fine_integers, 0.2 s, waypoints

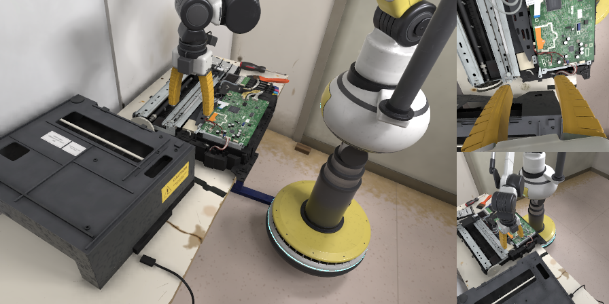R 492 371 168, 0 -1 -100, -100 0 0, 80. Camera 186 1037 683, 20 -71 -67, -93 -35 10
49216,37120,16841,22218,-22132,26,8011

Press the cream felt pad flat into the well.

done
